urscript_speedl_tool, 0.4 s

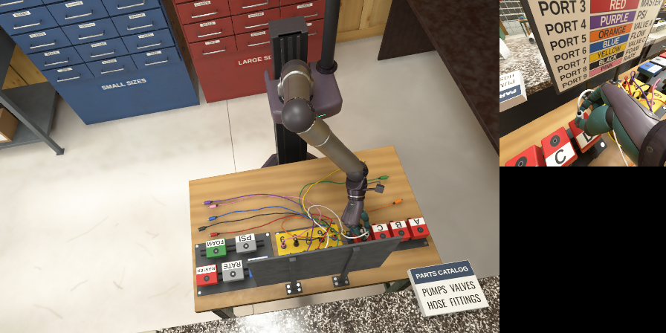R 274 1265 429, 45 78 -43, -68 -1 -74, 3, tips 16 34 124, 16 59 126, 6 45 63, -10 43 56, -22 42 51. Base. Camera 1408, -10 86 50, 99 12 0

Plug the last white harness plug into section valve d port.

speedl(in_tool([-0.002, -0.001, 0.001, 0.00, 0.00, 0.00]), a=5)
rq_move(255)
set_thumb([-0.001, -0.022, 0.008])
set_index([-0.002, 0.017, 0.008])
set_middle([0.000, -0.003, 0.003])
set_ring([0.000, -0.003, 0.003])
set_little([-0.001, 0.002, 0.002])
set_base([0.000, 0.000, 0.000])
